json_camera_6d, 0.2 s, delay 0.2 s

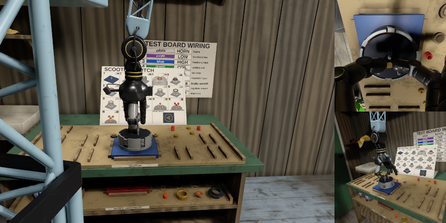R -120 59 889, -3 96 28, -7 -28 96, 8, tips 0 -18 158, 30 108 170, 0 14 160, -30 94 176. Camera 405, 4 -96 -28
{"arm": {"position": [-0.120, 0.059, 0.889], "rotation": [-0.997, -0.013, -0.076, -0.070, -0.283, 0.957], "gripper": 0.008, "thumb": [0.000, -0.018, 0.158], "index": [0.030, 0.108, 0.170], "middle": [0.000, 0.014, 0.160], "ring": [-0.030, 0.094, 0.176]}}

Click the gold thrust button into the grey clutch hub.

{"arm": {"position": [-0.120, 0.058, 0.889], "rotation": [-0.997, -0.015, -0.078, -0.070, -0.283, 0.957], "gripper": 0.000, "thumb": [0.000, -0.008, 0.153], "index": [0.030, 0.108, 0.170], "middle": [0.000, -0.002, 0.152], "ring": [-0.030, 0.094, 0.176]}}
